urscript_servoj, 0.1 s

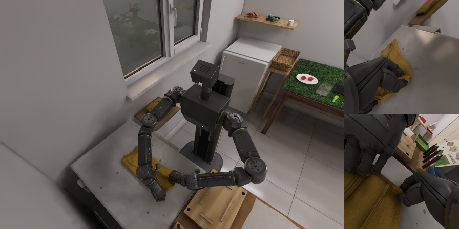R joints 89 0 -98 46 -62 59 134, 599 91 863, -1 -8 -100, 11 99 -8, 1, tips 13 35 103, 18 49 105, 3 49 105, -11 44 103, -24 45 92. L joints 97 49 -109 103 125 -43 -52, 480 100 864, 0 -10 -99, -5 99 -10, 3, tips 13 -34 103, 17 -49 104, 3 -51 104, -10 -47 103, -23 -48 92. Torso joints 625. Base. Camera 791 364 1843, -52 -45 -72, -63 77 -3
servoj([1.5608, -0.0015, -1.7151, 0.7975, -1.0769, 1.0314, 2.3419]) # right
rq_move(252) # right
set_thumb([0.013, 0.035, 0.103]) # right
set_index([0.018, 0.049, 0.105]) # right
set_middle([0.003, 0.049, 0.105]) # right
set_ring([-0.011, 0.044, 0.103]) # right
set_little([-0.024, 0.045, 0.092]) # right
servoj([1.6855, 0.8532, -1.8940, 1.7989, 2.1742, -0.7526, -0.9007]) # left
rq_move(246) # left
set_thumb([0.013, -0.034, 0.103]) # left
set_index([0.017, -0.049, 0.104]) # left
set_middle([0.003, -0.051, 0.104]) # left
set_ring([-0.010, -0.047, 0.103]) # left
set_little([-0.023, -0.048, 0.092]) # left
set_torso([0.625])
set_base([0.000, 0.000, 0.0000])

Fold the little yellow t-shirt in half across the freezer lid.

servoj([1.5696, 0.0112, -1.7136, 0.8128, -1.0755, 1.0363, 2.3466]) # right
rq_move(254) # right
set_thumb([0.013, 0.041, 0.101]) # right
set_index([0.017, 0.044, 0.103]) # right
set_middle([0.003, 0.046, 0.104]) # right
servoj([1.7002, 0.8429, -1.8960, 1.8021, 2.1688, -0.7579, -0.8772]) # left
rq_move(255) # left
set_thumb([0.014, -0.040, 0.101]) # left
set_index([0.017, -0.044, 0.103]) # left
set_middle([0.003, -0.049, 0.104]) # left
set_ring([-0.010, -0.046, 0.102]) # left
set_little([-0.023, -0.047, 0.092]) # left
set_base([0.000, 0.000, -0.0001])
